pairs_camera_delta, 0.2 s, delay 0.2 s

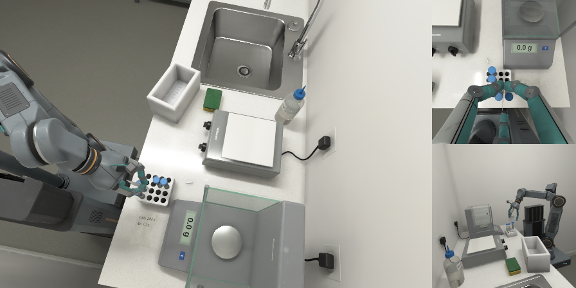R -202 108 614, 47 44 77, -58 80 -11, 47, tips 0 -6 147, 4 4 146, -71 41 147. Camera 809, 8 -39 -92

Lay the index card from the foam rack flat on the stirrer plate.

position x=+90 y=-52 z=-8 rotation rx=-10.5 ry=-3.7 rz=-7.1 grip=-14 thumb thumb_x=+0 thumb_y=+5 thumb_z=-3 index index_x=-6 index_y=-8 index_z=-5 middle middle_x=+1 middle_y=-1 middle_z=+1
